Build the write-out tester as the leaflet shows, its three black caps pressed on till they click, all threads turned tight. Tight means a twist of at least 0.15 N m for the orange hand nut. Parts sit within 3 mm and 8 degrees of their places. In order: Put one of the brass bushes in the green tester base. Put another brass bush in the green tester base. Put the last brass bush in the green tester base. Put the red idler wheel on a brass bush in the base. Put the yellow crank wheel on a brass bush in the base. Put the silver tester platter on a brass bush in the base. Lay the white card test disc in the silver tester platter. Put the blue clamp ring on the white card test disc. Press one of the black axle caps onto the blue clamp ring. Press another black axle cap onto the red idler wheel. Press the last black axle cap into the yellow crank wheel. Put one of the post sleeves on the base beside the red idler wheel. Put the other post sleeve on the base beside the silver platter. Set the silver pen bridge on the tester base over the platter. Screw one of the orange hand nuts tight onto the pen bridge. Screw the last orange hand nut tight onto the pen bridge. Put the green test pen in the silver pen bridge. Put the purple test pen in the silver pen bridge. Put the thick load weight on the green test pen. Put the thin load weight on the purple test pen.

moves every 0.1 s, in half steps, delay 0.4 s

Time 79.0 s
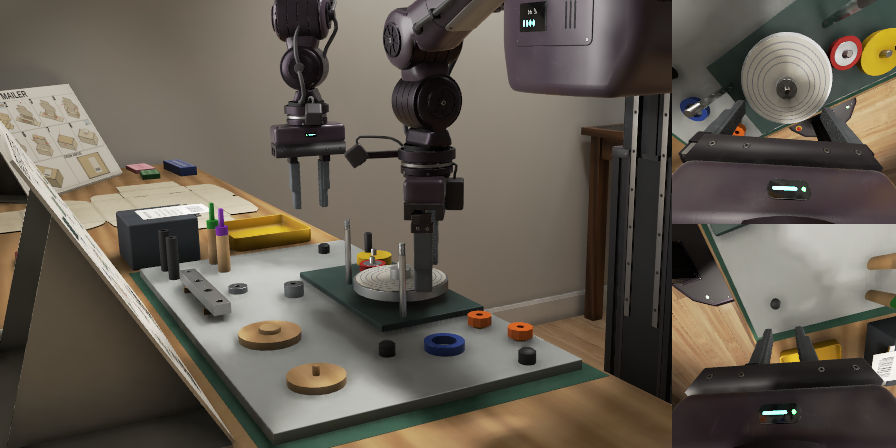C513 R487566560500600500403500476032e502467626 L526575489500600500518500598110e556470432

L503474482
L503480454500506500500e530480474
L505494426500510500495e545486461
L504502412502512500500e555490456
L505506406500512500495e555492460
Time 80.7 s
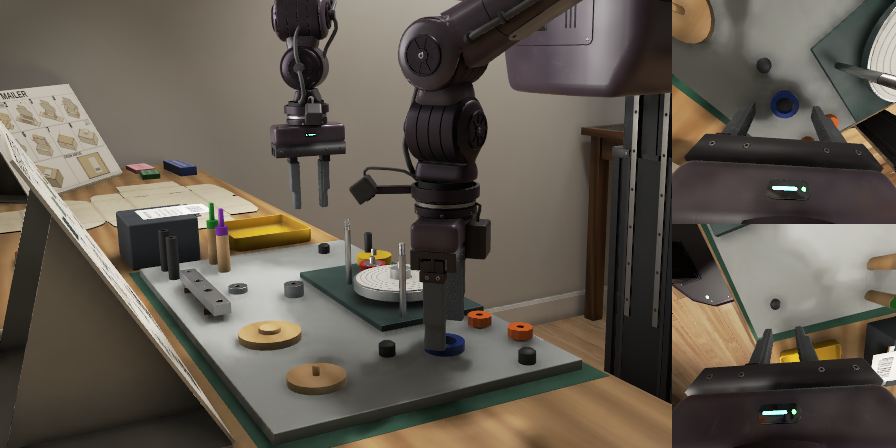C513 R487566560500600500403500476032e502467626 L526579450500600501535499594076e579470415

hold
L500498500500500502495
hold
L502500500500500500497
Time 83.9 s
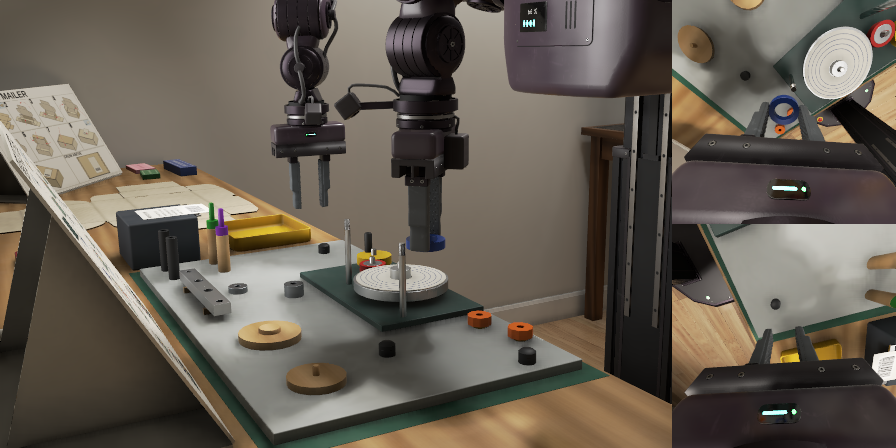C513 R487566560500600500403500476032e502467626 L522557469500600500535500594042e569460422

L495550536e468534526
L501536512e485522513
L502518500
hold
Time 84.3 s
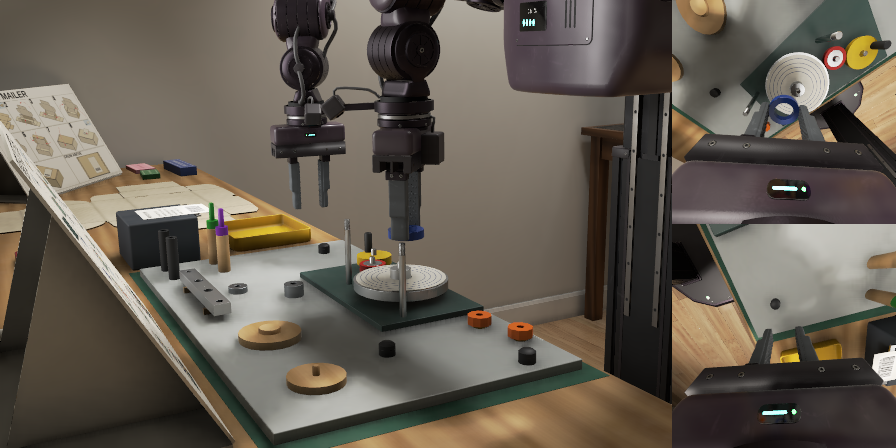C513 R487566560500600500403500476032e502467626 L518563487501600500535500594042e555465433

hold
hold
hold
hold
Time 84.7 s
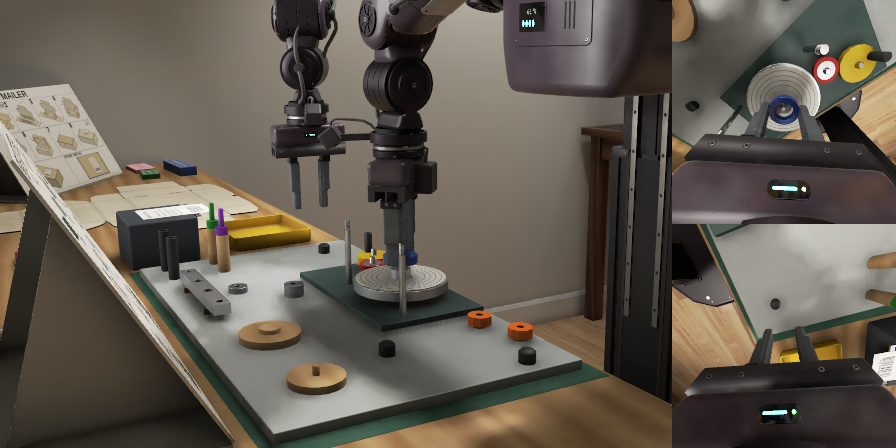C513 R487566560500600500403500476032e502467626 L518570490500600500535500594042e554468435

hold
L504500498
L502504498
L502508500
L502508500
L502508498
L502510498
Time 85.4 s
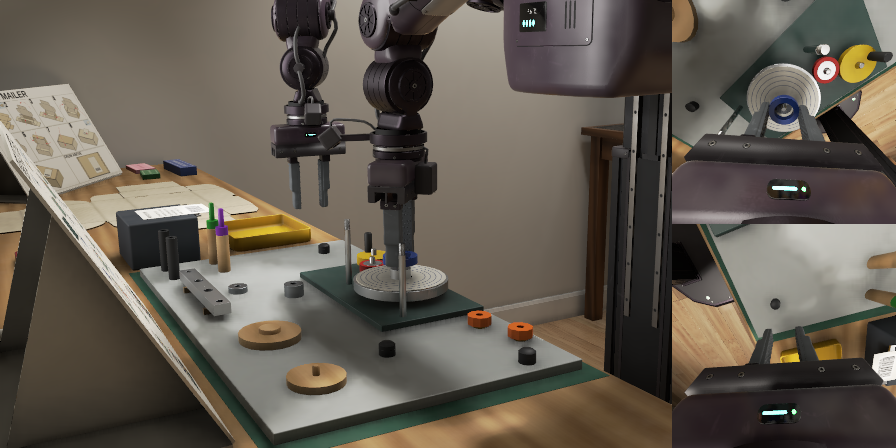C513 R487566560500600500403500477032e502467626 L518570490500600500535500594042e554468435

L502510498
L502510500
L504508500500500500510
hold
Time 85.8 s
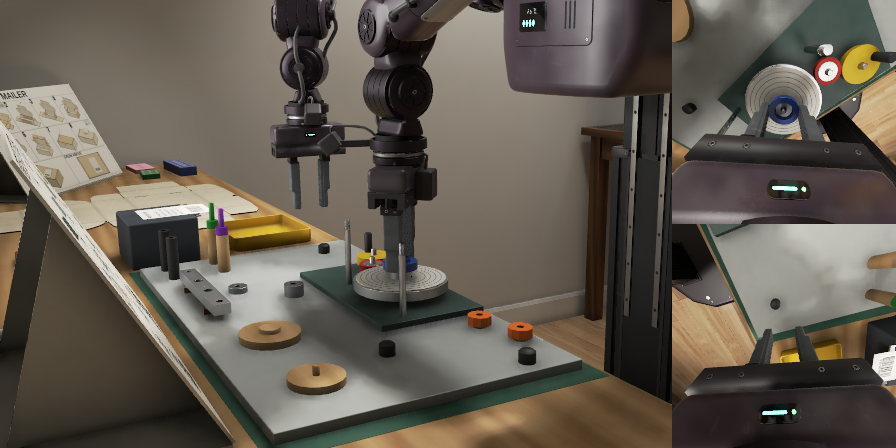C513 R487566560500600500403500476032e502467626 L518573490500600500535500594042e553470435

hold
hold
hold
hold
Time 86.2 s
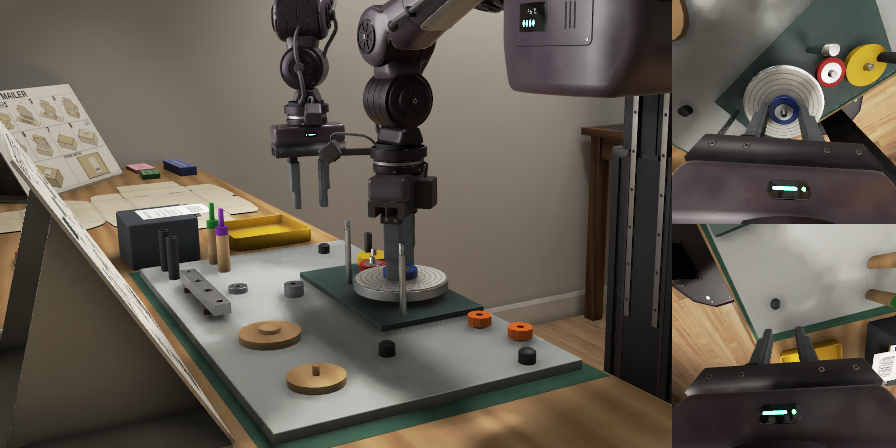C513 R487566560500600500403500476032e502467626 L518575490500600500535500594042e553471435

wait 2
L502476498
L504450494500500500480
L516436475
L527432454e547456461
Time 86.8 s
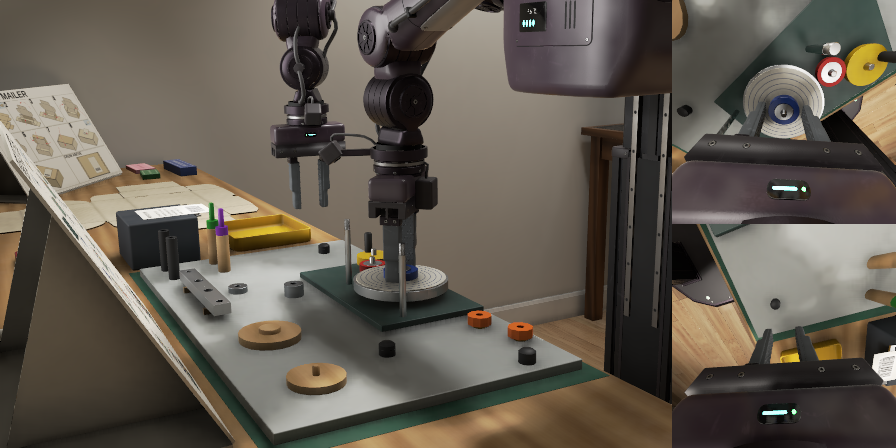C513 R487566560500600500403500476032e502467626 L518575490500600500535500594052e553471435

L539446437
L545470425
L548500419
L548524415e574510453
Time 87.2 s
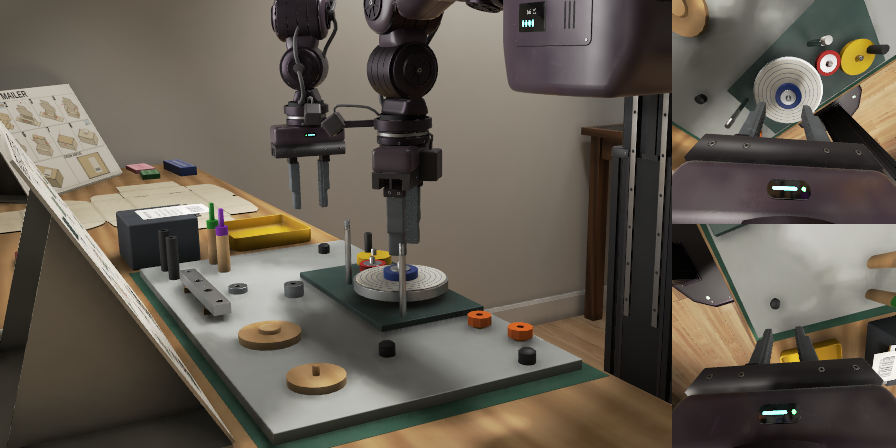C513 R487566560500600500403500476032e502467626 L521562485500600500535500594049e560463429

L550534415e575516457
L550534415e579520462
L550534413e581520468
L548534417e580524474
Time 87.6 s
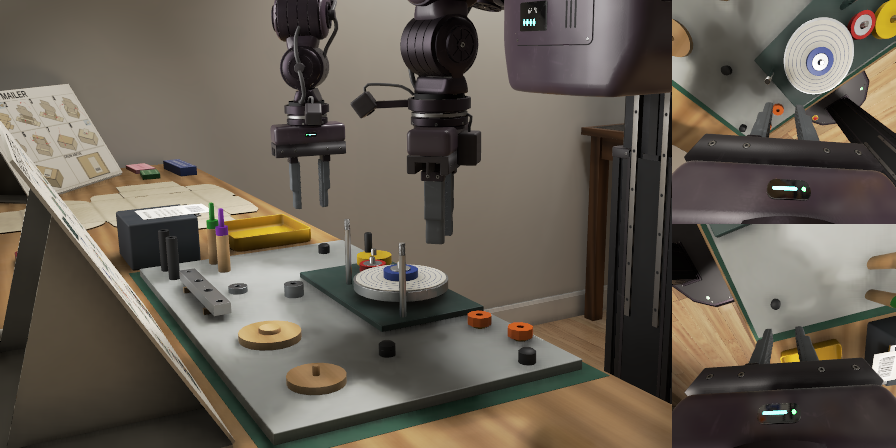C513 R487566560500600500403500476032e502467626 L531561467500600500535500594032e576462417

L543536425e578536477
L539540437
L525538460
L509532485
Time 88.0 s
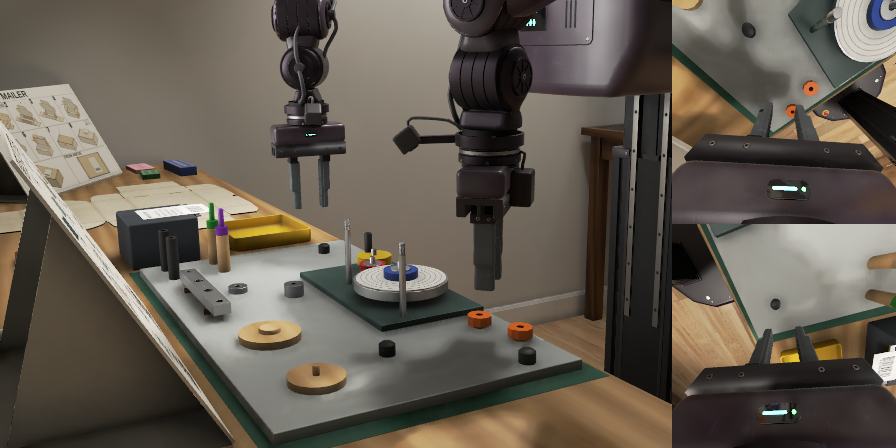C513 R487566560500600500403500476032e502467626 L541569448500600501535499594032e595467410

L502518498e496516500
hold
hold
hold
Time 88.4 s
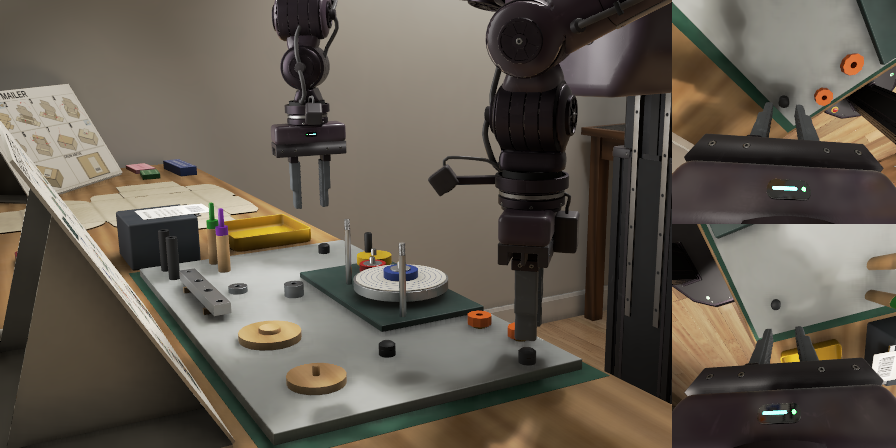C513 R487566560500600500403500476032e502467626 L546577439500600501535499594032e604473408

hold
hold
hold
hold
